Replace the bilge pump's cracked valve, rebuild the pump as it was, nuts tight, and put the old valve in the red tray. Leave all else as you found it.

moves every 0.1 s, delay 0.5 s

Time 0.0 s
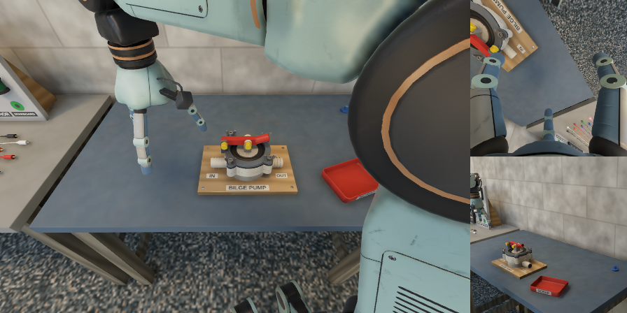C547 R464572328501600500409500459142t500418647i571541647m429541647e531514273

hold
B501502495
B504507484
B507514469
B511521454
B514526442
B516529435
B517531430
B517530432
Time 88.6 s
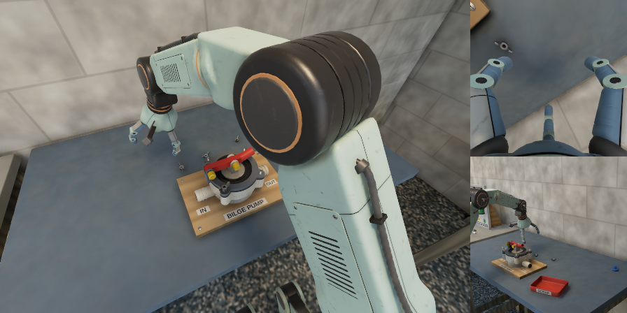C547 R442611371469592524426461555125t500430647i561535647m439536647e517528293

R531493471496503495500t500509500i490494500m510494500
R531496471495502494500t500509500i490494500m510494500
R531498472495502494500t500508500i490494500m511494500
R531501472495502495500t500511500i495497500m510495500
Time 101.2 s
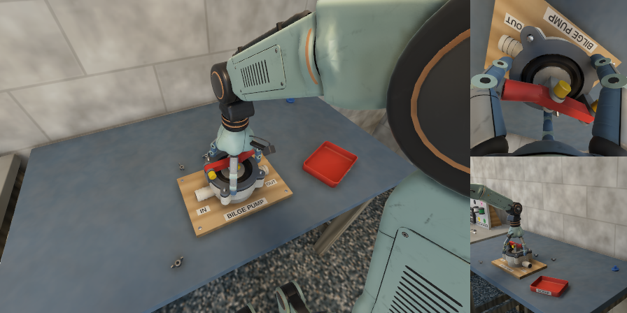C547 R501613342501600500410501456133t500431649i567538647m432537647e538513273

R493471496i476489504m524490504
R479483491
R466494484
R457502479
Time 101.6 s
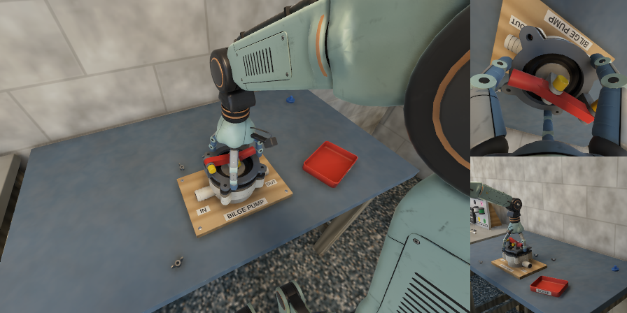C547 R501607342501600500410501457133t500430648i567537647m432537647e539512271

R453507477
R453510477t500513502i475490504
R453513477
R454515478
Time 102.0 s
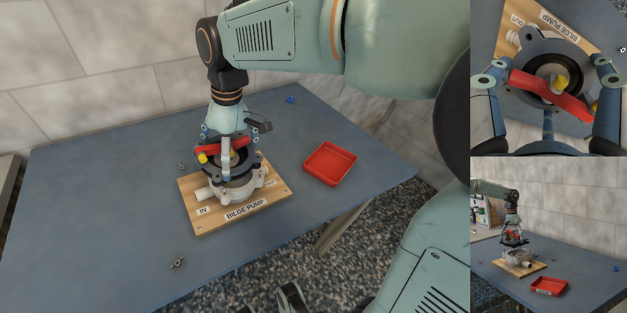C547 R495595340501600500410501457133t500430648i567536647m433537647e540511268

R455518478
R457521479500500502500
R458525479
R461530481
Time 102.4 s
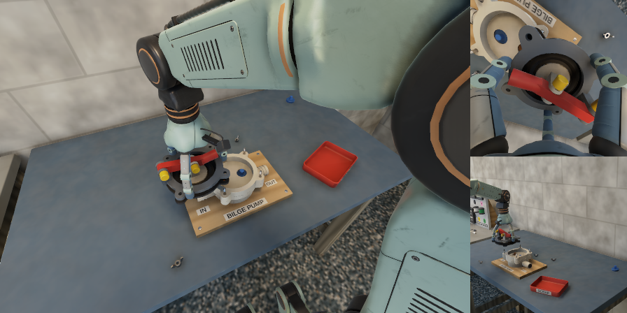C547 R474598330501600501410502457133t500430648i567537647m433537647e536513271

R465534484
R474538488500500501500
R484538493
R493531496
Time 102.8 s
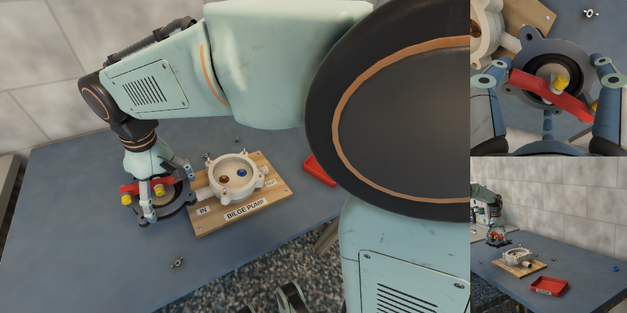C547 R455607320501600501410501457133t500430648i567537647m433537647e526516275

R498521499i474491504
R500515500
R501514500
R501508500
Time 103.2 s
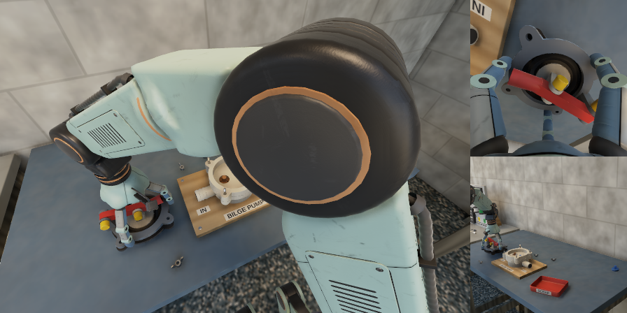C547 R441623313501600501410501457133t500430648i567537647m433537647e513522278

hold
hold
R500500500
hold
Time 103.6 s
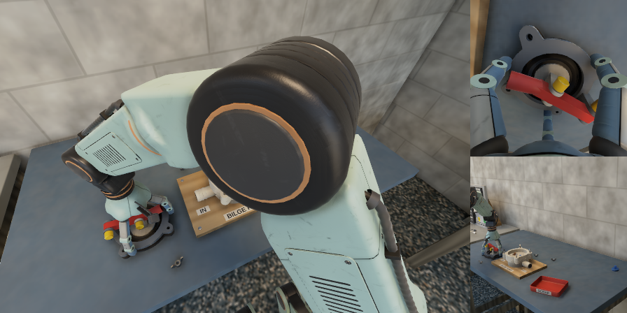C547 R440633313500600501410501457133t500430648i567537647m432537647e508525281

hold
Rt500509501i481492504m518493504
R500500500t500503501i494497502m506498502
Rt500499500i501501500m499500500
R500498500t500497500i503502500m498501500
R500491500t500495500i504503499m496502499
R501481500500501500500t500485496i509506495m491507495
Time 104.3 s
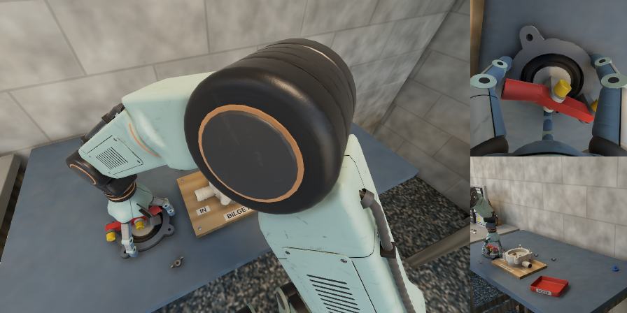C547 R440635313500600501410500457134t500430648i567537647m432537647e508526281

R504470502500506500500i506504496m494506496
R509464504500512500500t500491496i503503498m497504498
R518464508500516500500
R526467513500518500500t500498499
R533472517500518500500
R538477519499518499500
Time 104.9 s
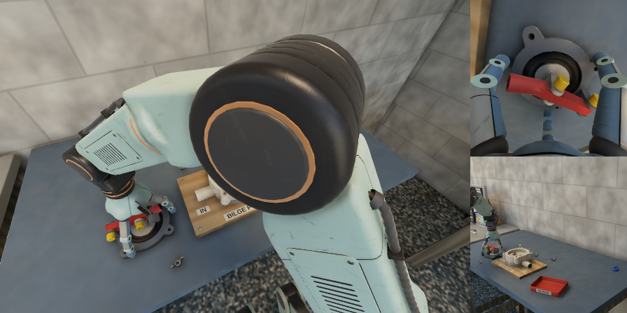C547 R440630313500600501410500457142t500422648i573541646m427540646e510525280

R540484519499518499500
R541488520500518500500
R542492520500518500500
R543494521500518499500
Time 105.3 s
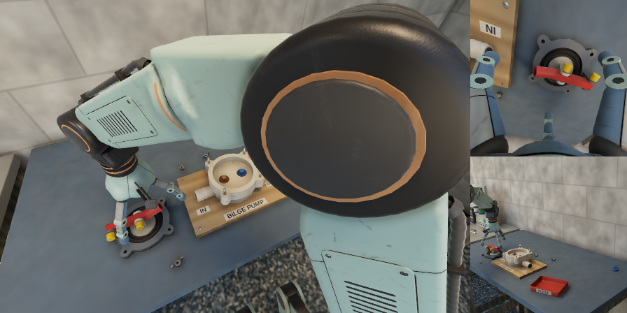C547 R448615316500600501402500478142t500413644i576544643m424544643e519519277

R542498521500518499500
R542501521500518499500
R542505521500518499500
R541510520500518499500
